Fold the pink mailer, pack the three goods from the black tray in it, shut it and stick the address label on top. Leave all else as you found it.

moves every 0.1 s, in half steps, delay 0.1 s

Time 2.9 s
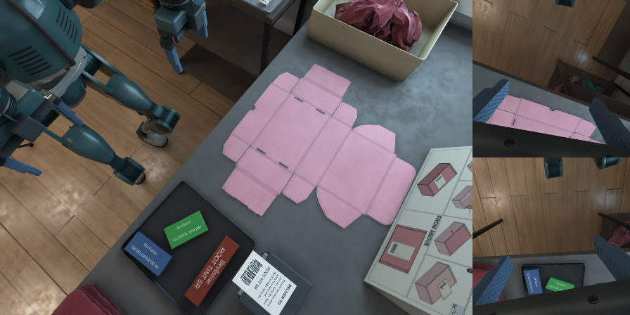C569 R405609301500600500545500590110e341568263 L465615365500600500545500589110e454573439

hold
B501501499
B503505498
B507510496
B511516493
B514520491
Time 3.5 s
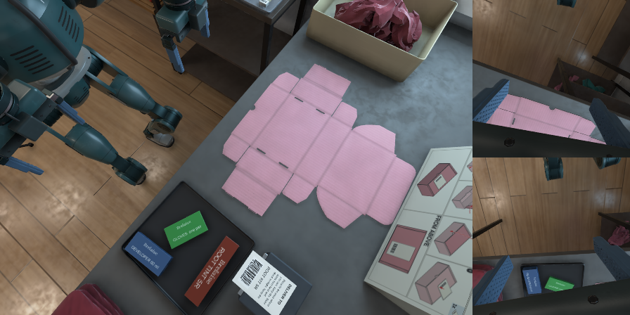C569 R407609302500600500545500589110e343568264 L467615366500600500546500589110e457573439

B517524490
B519528488
B521531486
B523533485
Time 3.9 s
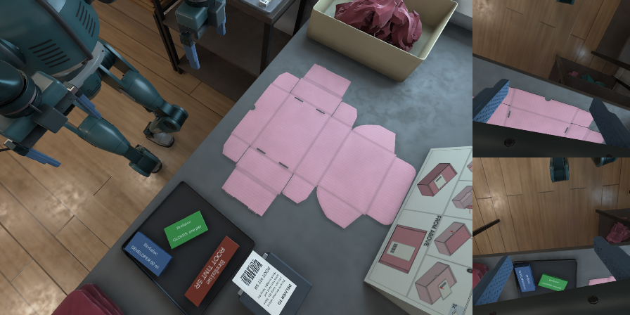C569 R415609306500600500548500588110e350568270 L477615368500600500549500587110e470573442

B525534485
B526536484
B525536484
B525536484
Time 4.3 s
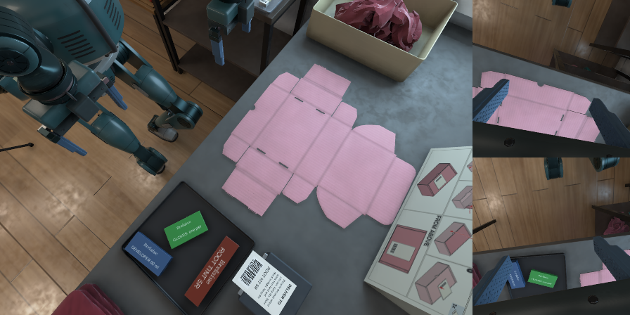C569 R429609312500600500552500585110e364568281 L494616371500600500553500585110e493573445

B525535485
B524533485
B522531486
B519527488
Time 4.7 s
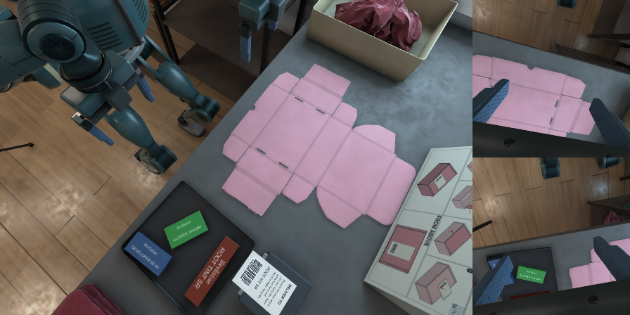C569 R441609317500600500556500583110e372568287 L508616372500600500557500582110e507573446

B516524490
B514520491
B511516493
B507510495
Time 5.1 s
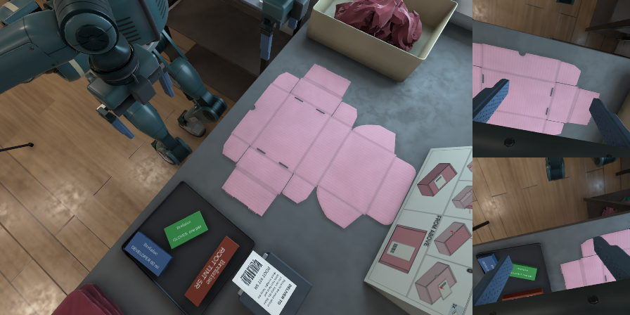C569 R450609320500600500559500581110e380568293 L519616373500600500559500580110e521573447

B504505498
hold
hold
hold
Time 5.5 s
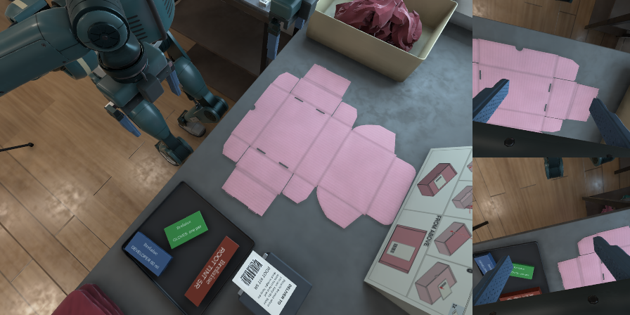C569 R452609320500600500559500580110e383568294 L522615373500600500560500580110e525573447

hold
hold
R500496500 L500496500
R500482500e500482500 L500482500e500482500
R500464500e500464500 L500464500e500464500
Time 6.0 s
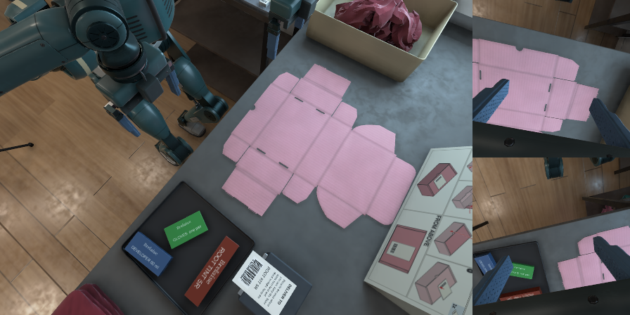C569 R452607320500600500559500580110e383566294 L522614373500600500560500580110e524572447

R500454500e500456500 L500454500e500456500
R500450500e501456501 L500450500e499456499
R500454500e501458501 L500454500e499458499
R500464500e500462500 L500464500e500462500
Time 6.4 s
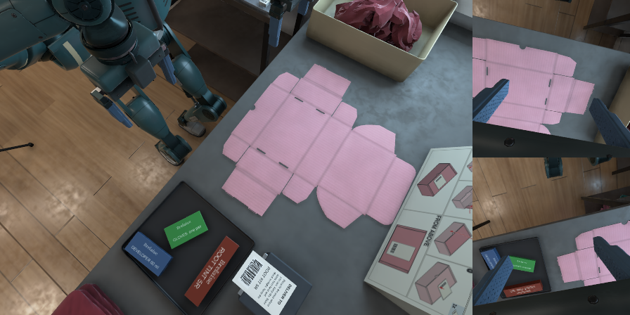C569 R452596320500600500559500581110e383557294 L522603373500600500560500580110e524562447

R500478500e499468499 L500478500e501468501
hold
hold
hold
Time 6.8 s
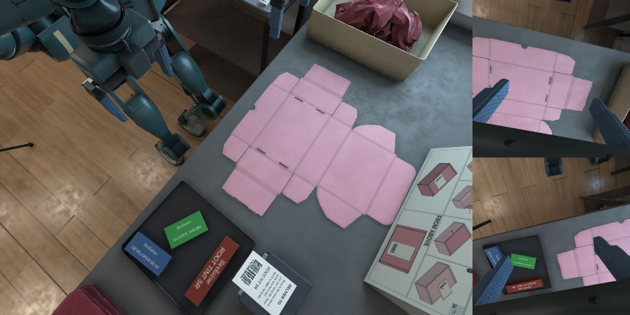C569 R452594320500600500559500581110e383552294 L522601373500600500560500580110e524558447

hold
hold
E501506
E505525
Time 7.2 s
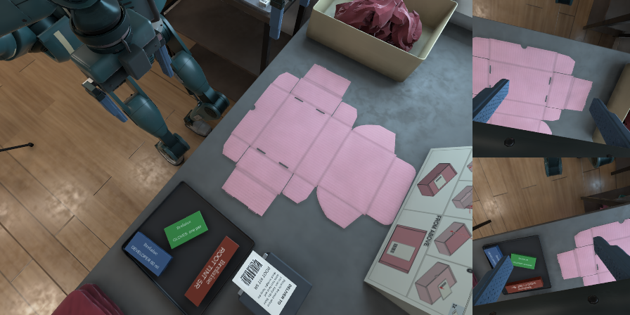C569 R452594320500600500559500581110e383553294 L522601373500600500560500580110e524558447

E510546
E512555
E509543
hold
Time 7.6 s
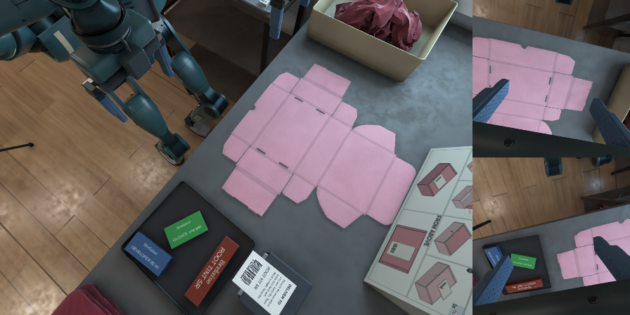C569 R452594320500600500559500581110e383553294 L522601373500600500560500580110e524558447

hold
hold
hold
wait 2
R512512493500516500500 L525536487
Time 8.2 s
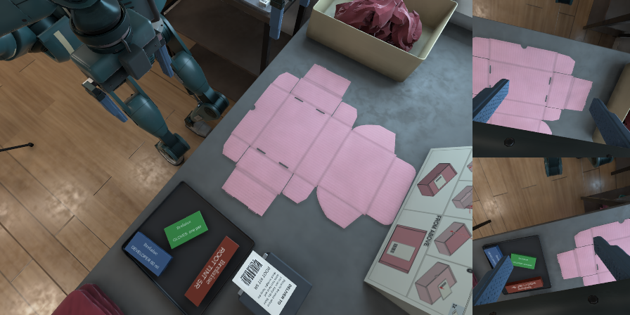C569 R452594320500600500559500581110e383553294 L522601373500600500560500580110e524558447

R526526484500530503500 L551574476500498500500
R533534478500536503500 L561592470
R532532479500538503500 L559588471500498500500
R529530481498538501500 L557586471499498498500e509538470
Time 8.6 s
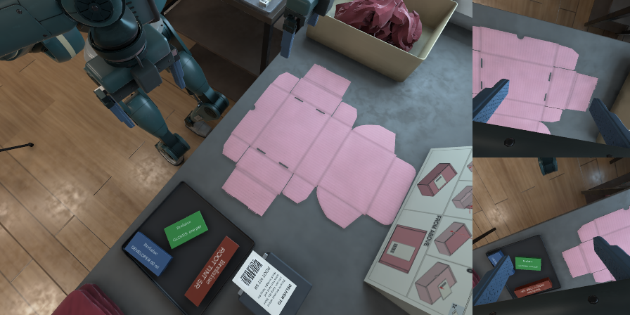C569 R457598318499600500573501569110e386553294 L530613369499600500559500581110e527565444

R530530480498536501500 L558588473499498498500e506538469
R532530482500536500500 L556588474499498498500e504546468
R529532481500536500500 L554592474e502552465
R529530481500536503500 L551592473e498552460
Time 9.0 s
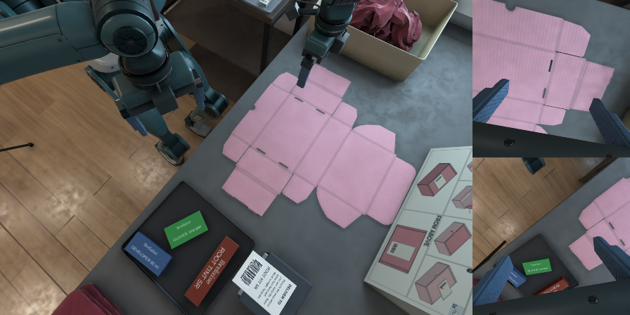C569 R464605313497600500589502545110e392553293 L543632363499600500558500582110e528574437

R530530480500536503500 L546586477e495548457
R532530482498536501500 L528554487
R529532481498536501500 L509518495
R529530481498536501500e531502506
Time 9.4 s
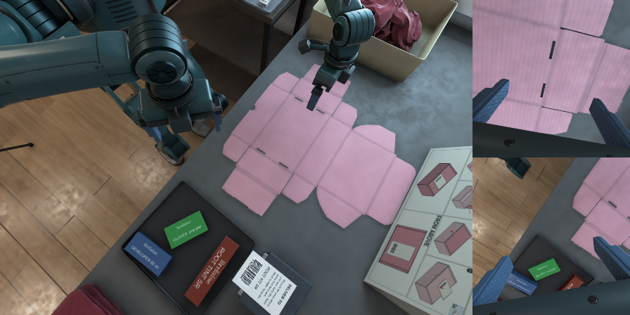C569 R470612309496600501598504519110e398554294 L552650359499600500558500582110e527584429

R530530480500536500500e531502506
R532530482500536500500 L502500499
R532532482500536503500
R530532480500536503500
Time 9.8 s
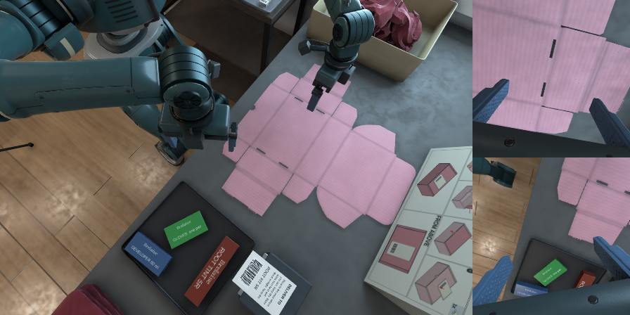C569 R478619305495600502599505488110e407556295 L552649358500600500558500582110e527584429

R530530480498536501500
R529530481498536501500
R532532482498536501500
R541540477498534501500
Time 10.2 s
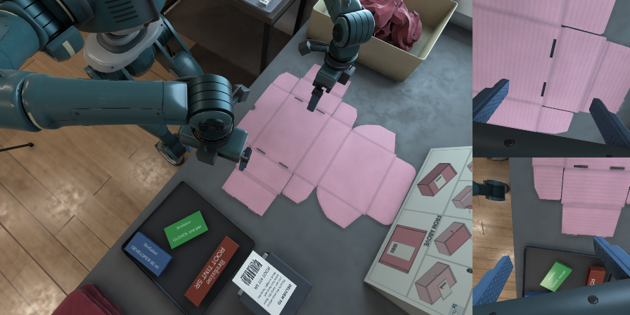C569 R484626300494600503592507461110e415560296 L552649358500600500558500582110e527584429

R548550470500532500500
R556562464500522500500
R562568459498512501500
R566570458
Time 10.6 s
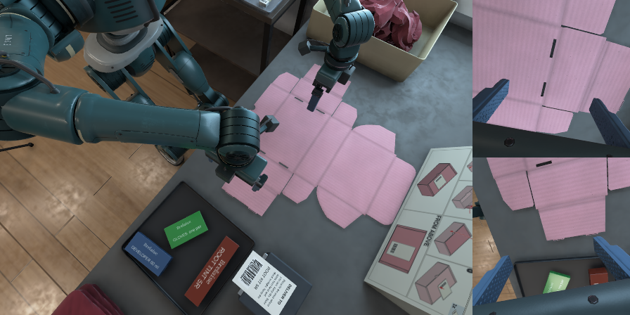C569 R494636295494600505583508444110e424566298 L552649358500600500558500582110e527584429

R563566460
R539542475499500498500
R514516491
hold
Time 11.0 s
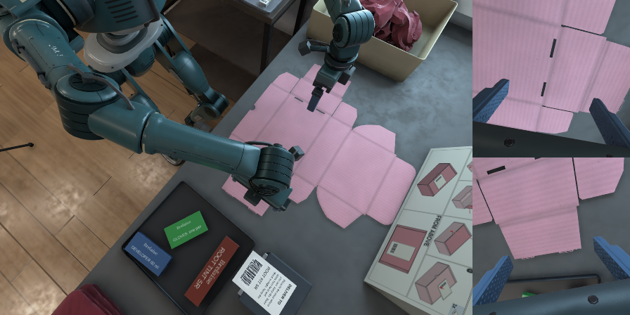C569 R506649287493600505581509442110e439581306 L552650358500600500558500582110e527584429

hold
R506518501 L539506497496500498500
R507536502 L577510496489498496500
R505544503 L591516494485498494500
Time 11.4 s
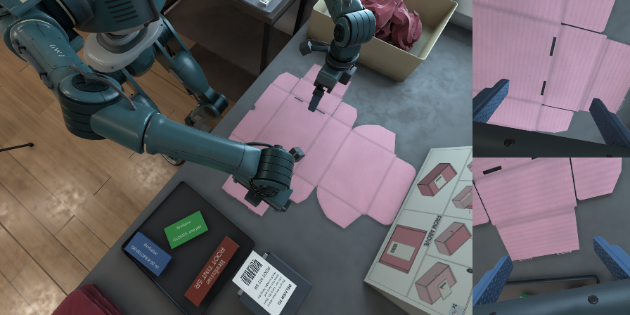C569 R506650287494600504581508442110e439582306 L555650358500600498558501582110e527584428

R501538502 L584522495485500494500
R500532500 L563534495491500495500
R500526500 L539546497495500497500
R500522500 L517548499
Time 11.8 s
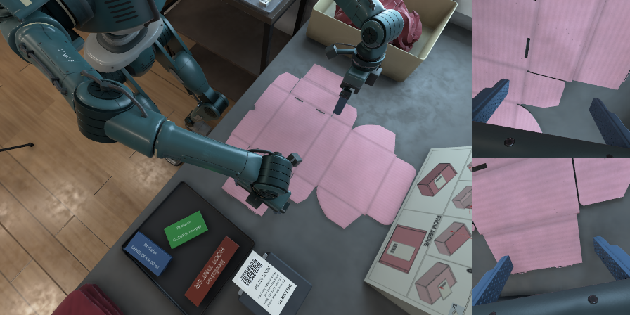C569 R507659288494600505581508442110e440587307 L572655357503599489557507582110e525591423

R497516503 L504538502
R480508514e478476482 L483520511
R459506529 L465506524e529480572
R447506539 L454500533500502500500e530476574
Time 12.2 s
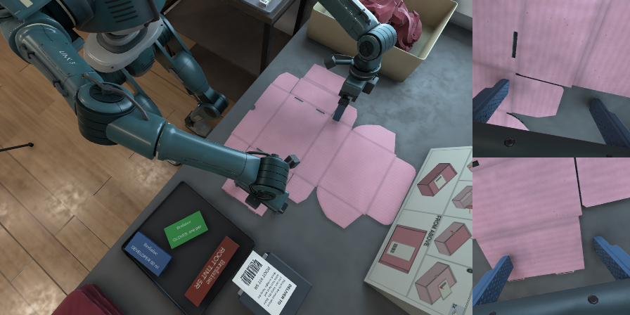C569 R506662288495600504581507442110e439586305 L573663358504599488557508582110e525596423

R444506539503500503500e449478464 L452502530e520480564
R445504537e452488467 L453502528
R445504538503502503500e456490472 L455500530
R445504538e458486478 L453502531
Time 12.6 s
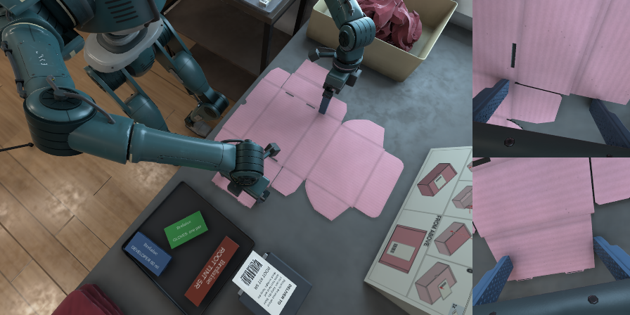C569 R495662296495600503581506442110e428579297 L563663364505599488558507581110e530591438

R451496535e466482484 L453496528501502502500
R470462527501500502500e474466493 L455472514504502502500
R494426524497500497460 L454450501507500505500
R498432548491500486460 L431460498512500505500
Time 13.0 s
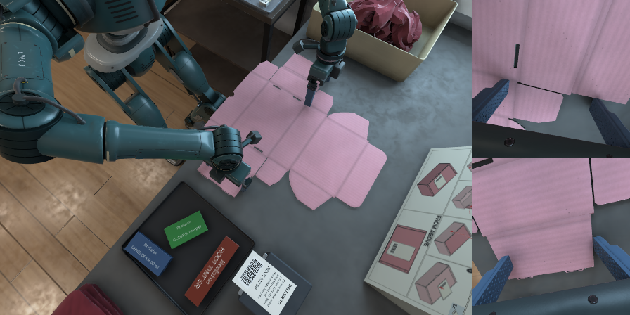C569 R486657303496600503581505441110e419571294 L552659370504599489559506581110e531585446

R495460579485500479460 L412490500515500506500
R493480594481500474462 L428524500514500504500
R492488597480500473500 L457544502508500504500
R492490597481500471500 L480548501
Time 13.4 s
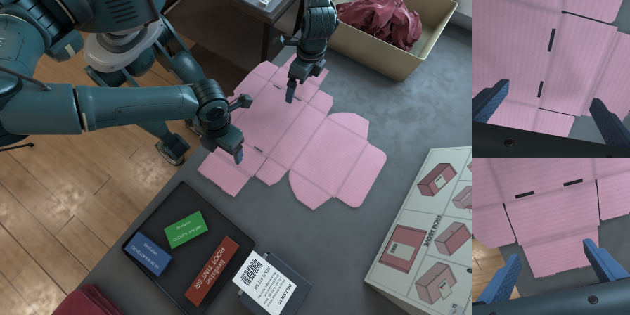C569 R485649317510599493580488442079e416563296 L537657370501600498559501581110e531584444

R491490599481500471500 L494538499e500514490
R491492599480500473500e556462555 L500520500e499504493
R494500596481502474500e572476565 L500516500
R497528581486502480500e579506561
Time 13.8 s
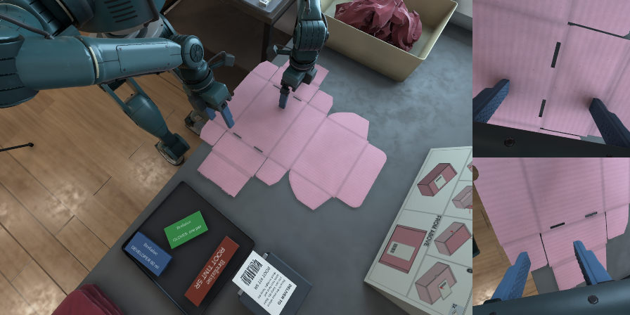C569 R483647342533591476574459447059e429553308 L535663370500600499559501581109e531587442

R499552561491500486500
R501540536
R502514512
hold
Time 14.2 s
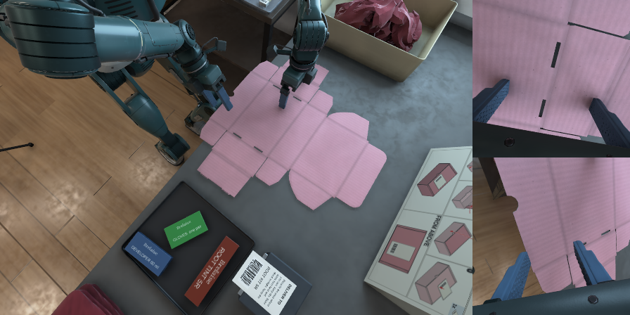C569 R482654353541586470570450449059e439558315 L535663370500600499559501581110e531587442

hold
hold
R502502499
R502502496
hold
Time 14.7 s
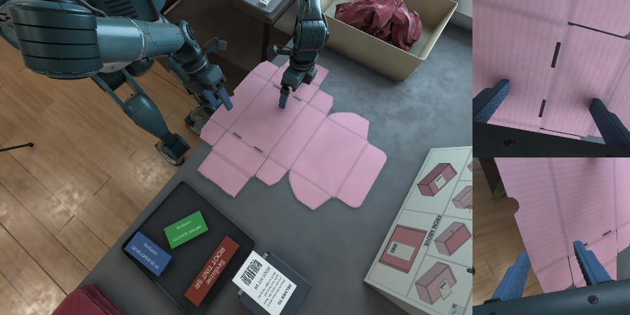C569 R482654353540587471570450449059e439558315 L535663370500600499559501581110e531587442

hold
hold
R503534497
R506562495
R515548490
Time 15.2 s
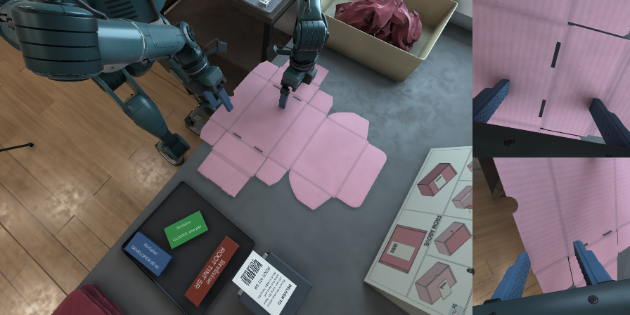C569 R482657352540587470570450449059e440560315 L535663370500600499559501581110e531587442

R521514485e503506500
R520478486e489476499
R518452487500500500500
R521450485505502506500 L498518501503502500500
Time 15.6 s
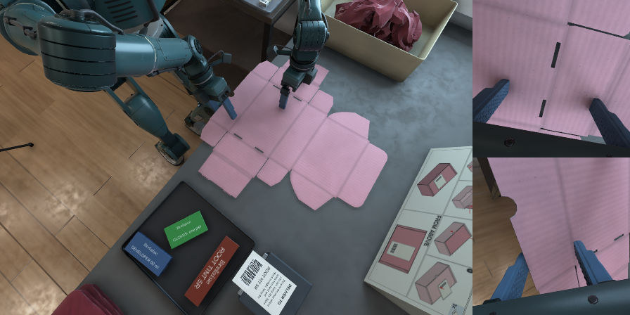C569 R485661350540587471571451449060e441563315 L535663369500600499558501581110e531587442

R527460483511502514500
R530472480517500520500
R533478480519500523500
R532486479519502526500
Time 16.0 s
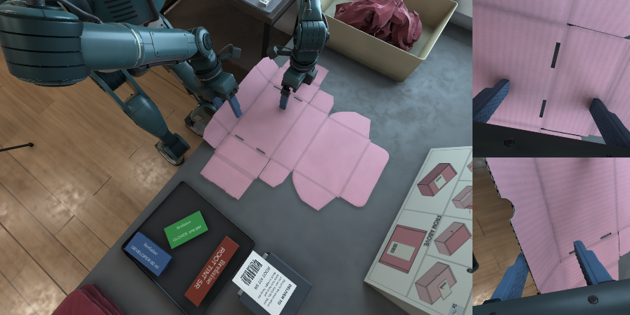C569 R489653347530593477575462446060e435557311 L535663369500600499558501582110e531587442

R532490479520502527500
R532492479520500527500
R532492476520500525500
R537496472515500518500
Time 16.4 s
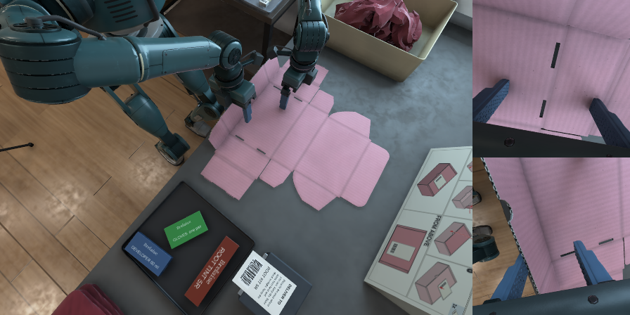C569 R495650343510599492580487442060e435562308 L535663369500600499557500582110e531587441

R543500467510500512500
R547512466
R547522466
R534524475
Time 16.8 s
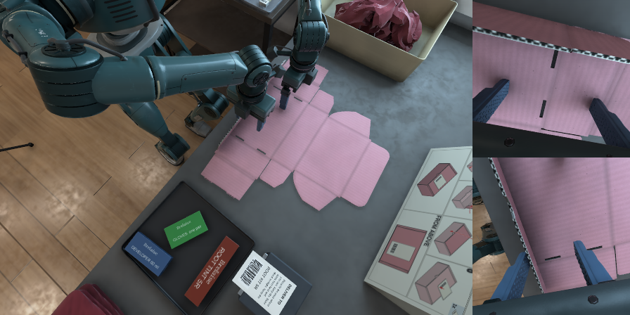C569 R503651337500600501581500441060e438570308 L535663369500600499557501582110e531587441

R522520482
R515516487
R515518487
R514524486
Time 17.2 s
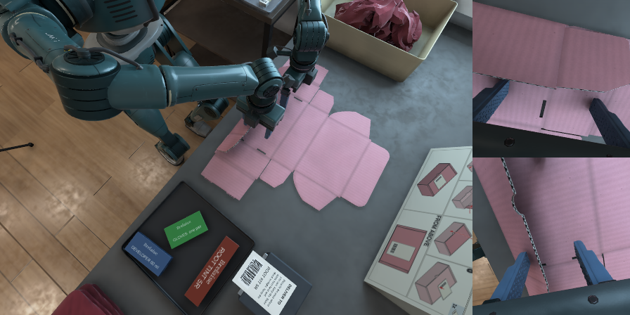C569 R508654334499600501581501441061e441574310 L535663369501600499557501582110e531587441

R513528487
R514534486
R514538486
R513536487
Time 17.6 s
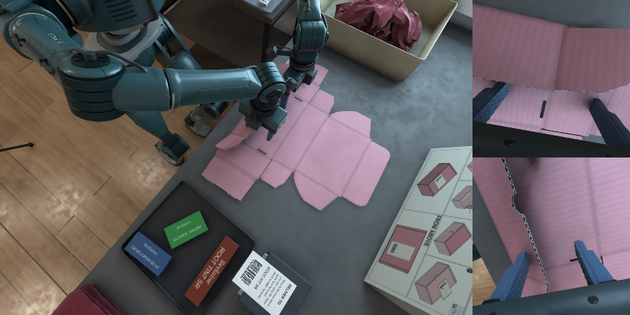C569 R509656334498600502581503442062e442577310 L535663369501600499558500582110e531587441

hold
R511532488493502495500
hold
hold
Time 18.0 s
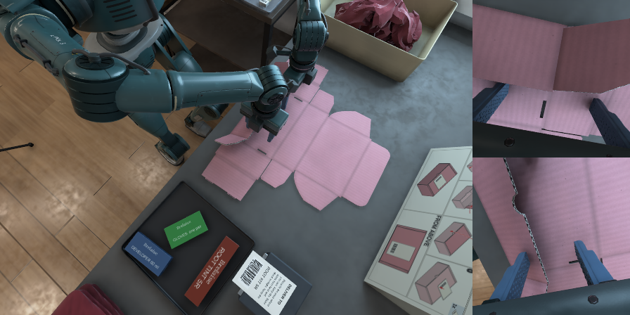C569 R509656333498600503581504442061e443578311 L535663369501600499558500582110e531587441

hold
hold
hold
hold
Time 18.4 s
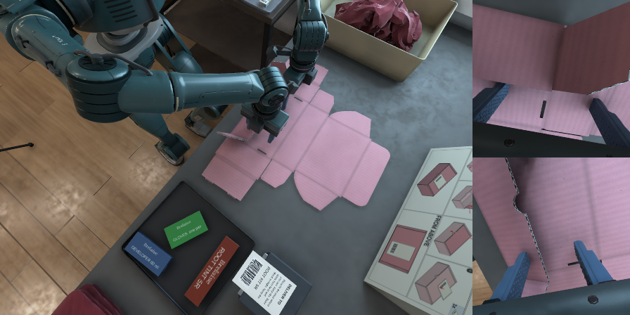C569 R510658333498600502581503442061e443578311 L535663369501600499558500582110e531587441

hold
hold
hold
hold
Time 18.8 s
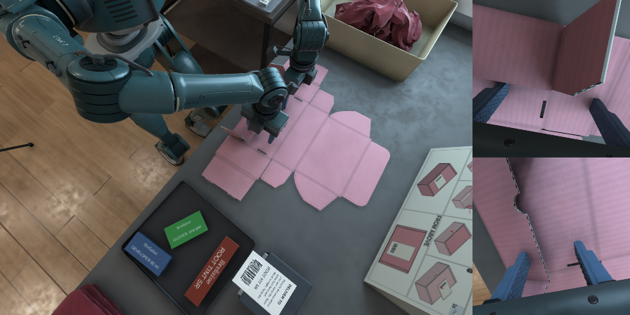C569 R510658333499600502581502441060e443578311 L535663369500600499558500582110e531587441

hold
hold
hold
hold
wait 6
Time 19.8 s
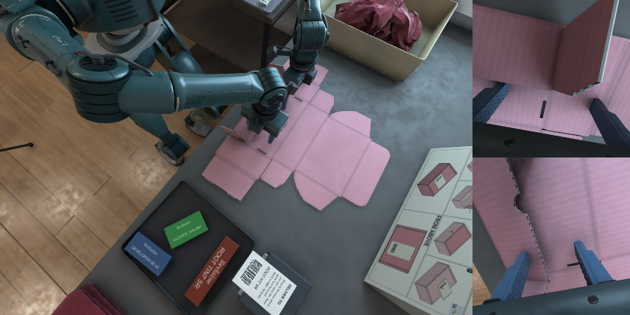C569 R510658333499600501581502441060e443578311 L535663369500600499558500582110e531587441

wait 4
R502510496
R491496502
R481478511e484466493
R471466519e481458493
R469464523499500498480
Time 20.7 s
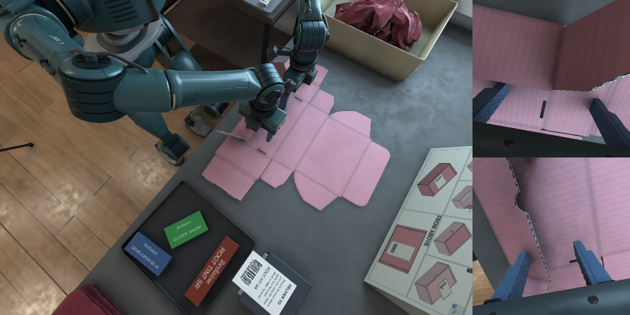C569 R508656334500600501581500441059e441575310 L535663369500600499558500582110e531587442

R462486529
R453512537
R447524539
R451524538
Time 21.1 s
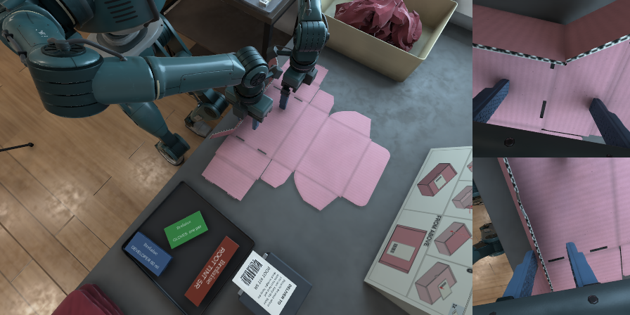C569 R499653340501600500581499441039e437569308 L535663369500600499558500582110e531587442

R469516523501500502500
hold
R500502500
hold
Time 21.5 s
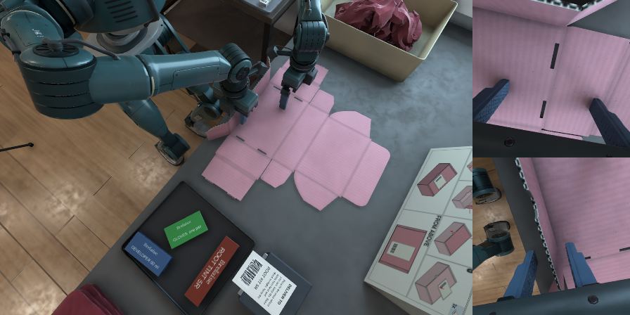C569 R492656345501600500581500441039e436568307 L535663369500600499558500582110e531587442

hold
hold
R501502502
hold
hold
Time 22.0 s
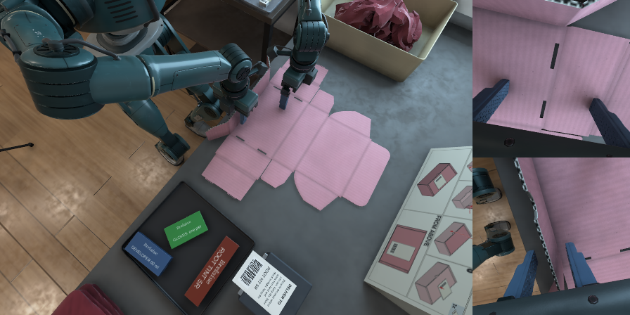C569 R492656345500600500581500441039e436568307 L535663369500600499558500582110e531587442

hold
R506518492500500500460
R510532484
R507532486
R502520496 L498510504
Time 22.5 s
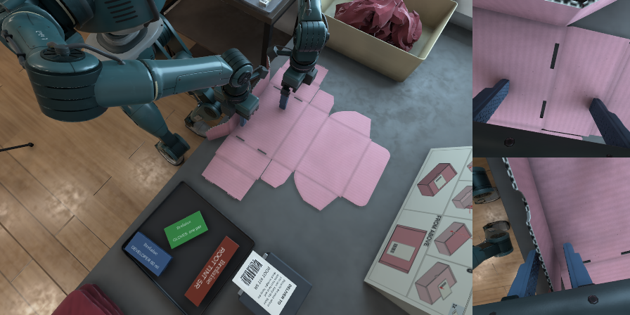C569 R493660343500600500581500441024e437571307 L535663369500600499558500582110e531587442

L501470504501504502500
L505430503495502504460
R500500500 L521424493485502510460
R499500498 L534450490476502518460
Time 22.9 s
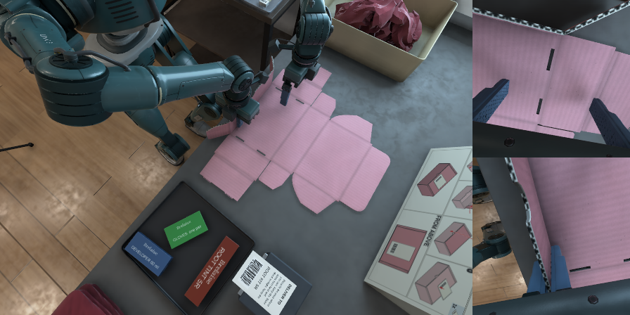C569 R493662343500600500581500441002e437572307 L536654369498600496559504581105e531583446

R488498495e492488496 L542474491471500521460
R474496488 L542486491469500523500
R466494484 L541490490469500523500
R469496484 L542492488468500521500e501526517
